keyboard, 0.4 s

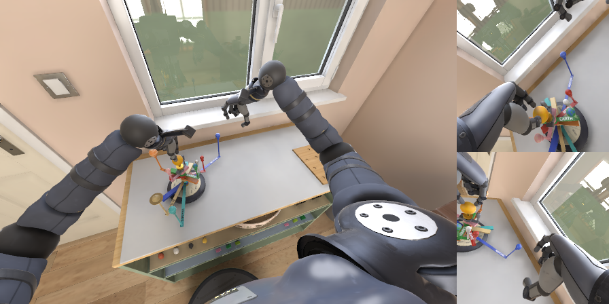R 26 345 499, -2 100 2, -76 -3 65, 39, tips 14 10 116, 15 84 117, 6 44 74, -10 41 66, -21 39 59. L -190 402 375, 0 100 2, 11 2 -99, 10, tips 15 -30 124, 15 -66 127, 6 -44 74, -10 -40 66, -21 -39 59. Base. Head -26 46. Camera 624, 0 72 70, 100 0 0

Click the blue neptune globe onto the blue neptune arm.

R> d25 r26 s12 e1 thumb 1 0 0
